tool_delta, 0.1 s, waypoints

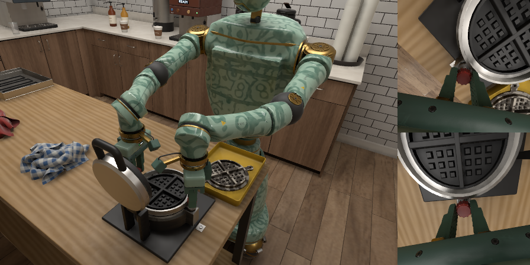R -166 506 578, 0 100 0, -41 0 -91, 23. L 2 505 472, 0 100 -1, -10 1 100, 23. Base. Camera 604, 2 53 85, 100 -4 0

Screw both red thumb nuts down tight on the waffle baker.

R500500500500500501537 L500502500501499501537 B500500500
